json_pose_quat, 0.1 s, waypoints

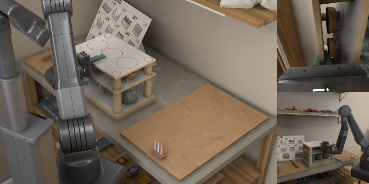R 508 182 215, 93 -37 0, 0 0 -100, 10. Base. Camera -771 -671 1142, 72 38 -58, 47 -88 1
{"arm": {"position": [0.508, 0.182, 0.215], "rotation": [0.399, -0.398, 0.584, -0.585], "gripper": 0.010}, "base": [0.000, 0.000, 0.000]}

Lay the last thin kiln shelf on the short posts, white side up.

{"arm": {"position": [0.508, 0.182, 0.217], "rotation": [0.404, -0.392, 0.572, -0.596], "gripper": 0.023}, "base": [0.000, -0.001, 0.000]}
